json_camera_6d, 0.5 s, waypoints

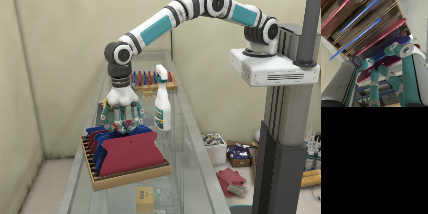R -120 70 1126, 5 94 32, 33 29 -90, 15, tips 0 -14 147, 43 -14 147, 10 13 147, -10 13 147, -43 -14 146. Base. Camera 696, -2 -92 -40
{"arm": {"position": [-0.120, 0.070, 1.126], "rotation": [0.944, -0.151, 0.294, 0.326, 0.291, -0.899], "gripper": 0.015, "thumb": [0.000, -0.014, 0.147], "index": [0.043, -0.014, 0.147], "middle": [0.010, 0.013, 0.147], "ring": [-0.010, 0.013, 0.147], "little": [-0.043, -0.014, 0.146]}, "base": [0.000, 0.000, 0.000]}

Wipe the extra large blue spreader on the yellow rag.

{"arm": {"position": [-0.120, 0.099, 1.140], "rotation": [0.944, -0.150, 0.293, 0.326, 0.291, -0.900], "gripper": 0.016, "thumb": [0.000, -0.014, 0.147], "index": [0.042, -0.014, 0.147], "middle": [0.009, 0.013, 0.147], "ring": [-0.010, 0.014, 0.147], "little": [-0.043, -0.014, 0.146]}, "base": [0.000, 0.000, 0.000]}
